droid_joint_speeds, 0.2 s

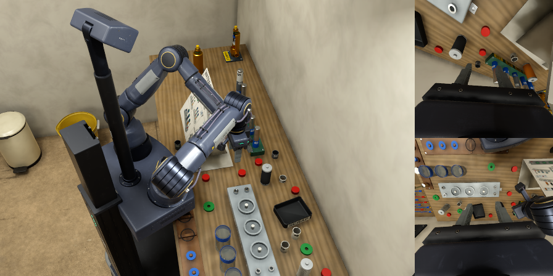R joints -45 -23 -28 111 -30 96 39, 262 -301 394, 0 0 -100, 35 94 0, 52. L joints -42 57 18 87 -59 58 95, 429 -163 197, 40 4 -91, -9 100 0, 56. Torso joints 573. Base. Camera -314 -979 1416, 39 56 -73, 81 -58 -2

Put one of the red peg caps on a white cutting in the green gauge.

[0.00, 0.00, 0.00, 0.01, 0.00, -0.01, 0.00, 0.52, 0.05, 0.33, -0.09, 0.09, -0.33, -0.29, 0.36, 0.49, 0.004, 0.000, 0.000, 0.00]
